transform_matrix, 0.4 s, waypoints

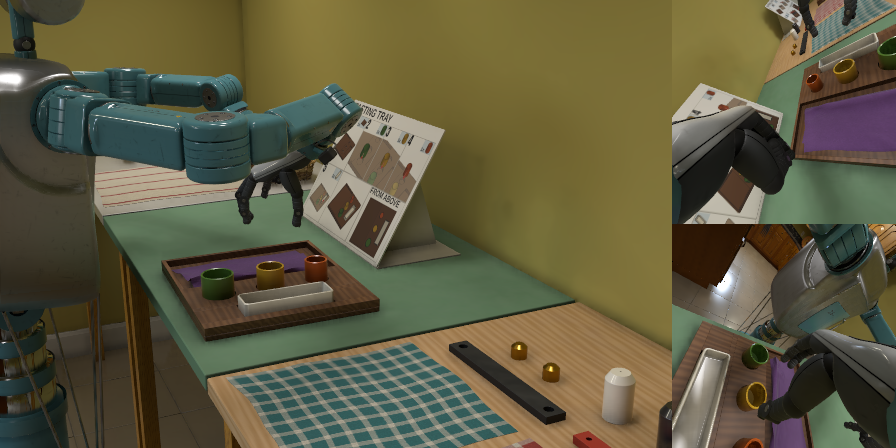R 355 -376 961, 3 11 -99, -69 72 6, 70, tips 15 4 124, 21 89 126, 4 89 125. L 499 -137 932, 1 0 -100, -39 92 0, 0, tips 21 -44 80, 17 -47 124, 6 -43 75. Base. Camera -462 -1595 1400, 59 75 -30, 78 -62 -2
right matrix: -0.724 -0.689 0.030 0.355 -0.683 0.722 0.110 -0.376 -0.097 0.059 -0.993 0.961; gripper: 0.070; thumb: 0.015 0.004 0.124; index: 0.021 0.089 0.126; middle: 0.004 0.089 0.125
left matrix: -0.921 -0.389 0.006 0.499 -0.389 0.921 -0.002 -0.137 -0.005 -0.005 -1.000 0.932; gripper: 0.000; thumb: 0.021 -0.044 0.080; index: 0.017 -0.047 0.124; middle: 0.006 -0.043 0.075
base: 0.000 0.000 0.000

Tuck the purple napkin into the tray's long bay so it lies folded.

right matrix: -0.724 -0.689 0.031 0.355 -0.683 0.722 0.109 -0.376 -0.097 0.058 -0.994 0.961; gripper: 0.071; index: 0.021 0.090 0.126
left matrix: -0.922 -0.388 -0.001 0.474 -0.388 0.922 0.000 -0.065 0.001 0.001 -1.000 0.960; thumb: 0.021 -0.044 0.081; index: 0.017 -0.048 0.124; middle: 0.007 -0.043 0.075
